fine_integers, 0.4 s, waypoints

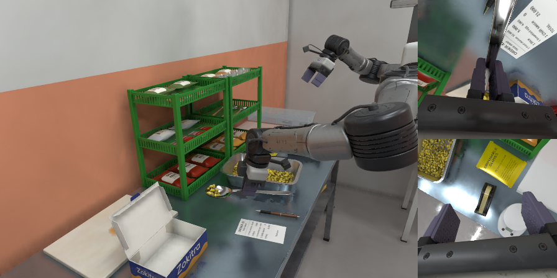R 472 11 339, 31 49 -82, 86 -51 1, 94. L 274 576 106, 22 9 -97, -83 54 -14, 10. Camera -265 1092 566, 76 -54 -36, -59 -81 -5
47249,1108,33924,-23837,-13647,-7698,9400,27417,57622,10587,-14025,25363,-378,1019

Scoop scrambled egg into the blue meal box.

47260,1134,33966,-23936,-13524,-7733,9400,25172,66715,10443,-15199,24611,-168,0
